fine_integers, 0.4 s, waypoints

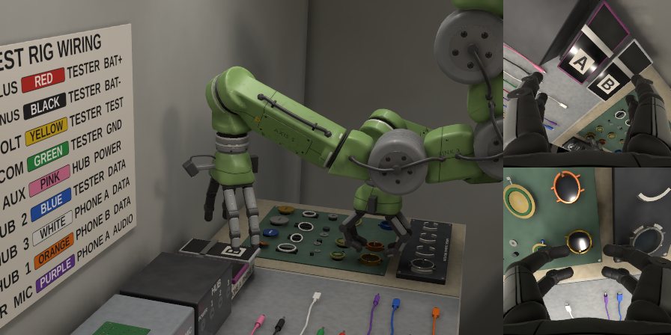R 285 79 837, -1 -1 -100, -97 -25 1, 43, tips 18 -30 131, 18 29 130, -18 29 130, -18 -29 130. L 435 358 932, 1 0 -100, 88 -48 1, 126, tips 18 74 147, 18 -74 147, -18 -74 147, -18 74 147. Base. Camera -363 1279 1412, 61 -74 -29, -77 -64 2
28499,7909,83689,24765,-19167,14,4277,1843,-2960,13053,1842,2917,13038,-1842,2915,13017,-1842,-2884,13006,43470,35767,93206,26962,15991,61,12610,1842,7400,14657,1842,-7408,14654,-1842,-7408,14653,-1842,7408,14653,0,0,0

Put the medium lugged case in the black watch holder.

29718,8273,82435,24620,-19568,36,4271,1843,-2922,13082,1842,2965,13050,-1842,2875,13034,-1842,-2840,13021,43438,35741,93226,26955,15987,82,12610,1842,7401,14657,1842,-7409,14653,-1842,-7409,14653,-1842,7408,14653,2,2,0
